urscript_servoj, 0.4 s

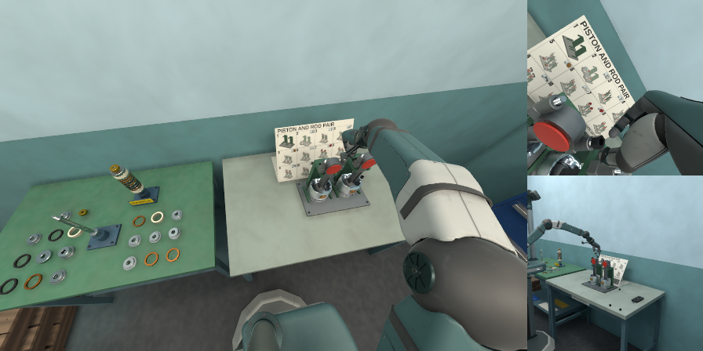R joints -65 38 73 28 -29, 367 638 333, 32 -2 -95, 5 100 0, 9, tips 15 30 124, 15 64 125, 6 43 74. Torso joints 701. Base. Head 79 55. Camera -46 244 841, 11 56 -82, 98 -19 0
servoj([-1.1271, 0.6646, 1.2727, 0.4941, -0.5055])
rq_move(231)
set_thumb([0.015, 0.030, 0.124])
set_index([0.015, 0.064, 0.125])
set_middle([0.006, 0.043, 0.074])
set_torso([0.701])
set_base([0.000, 0.000, 0.0000])
set_head([1.3806, 0.9612])

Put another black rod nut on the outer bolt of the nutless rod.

servoj([-1.0399, 0.5043, 1.4887, 0.4136, -0.5075])
rq_move(232)
set_base([0.000, 0.000, -0.0001])
